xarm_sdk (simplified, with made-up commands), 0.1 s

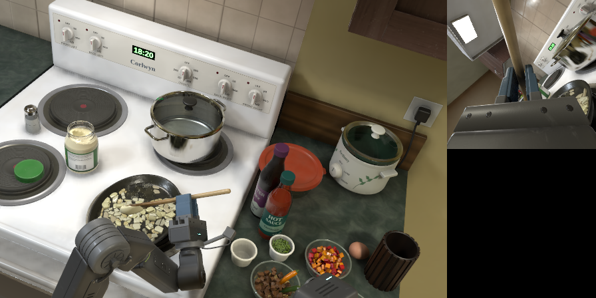R 389 -158 174, 79 37 50, 61 -39 -68, 16. Camera -393 -292 1060, 75 7 -66, 23 -96 16
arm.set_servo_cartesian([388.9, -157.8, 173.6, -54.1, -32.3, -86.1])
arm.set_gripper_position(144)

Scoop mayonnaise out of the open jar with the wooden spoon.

arm.set_servo_cartesian([389.5, -161.4, 197.2, -54.2, -28.1, -86.1])
arm.set_gripper_position(4)
